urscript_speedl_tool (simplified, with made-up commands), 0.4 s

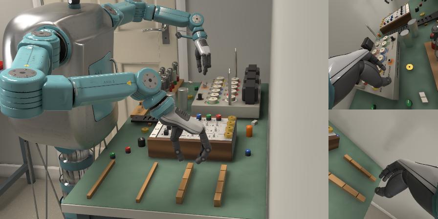R 36 510 988, -1 100 0, 97 1 -23, 30, tips 15 24 124, 24 69 126, 6 69 125. L 136 533 1840, -6 100 -2, -40 0 92, 15, tips 15 -26 124, 15 -68 125, 7 -44 74. Base. Camera 643, -2 36 93, 100 6 0

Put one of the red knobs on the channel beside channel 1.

right: speedl(in_tool([0.000, 0.000, 0.000, 0.00, 0.00, 0.00]), a=5)
right: rq_move(176)
right: set_thumb([0.000, 0.000, 0.000])
right: set_index([0.000, 0.000, 0.000])
right: set_middle([0.000, 0.000, 0.000])
left: speedl(in_tool([-0.116, 0.189, 0.030, 0.02, -0.09, -0.46]), a=5)
left: rq_move(215)
left: set_thumb([0.000, 0.000, 0.000])
left: set_index([0.000, 0.000, 0.000])
left: set_middle([0.000, 0.000, 0.000])
set_base([0.000, 0.000, 0.000])
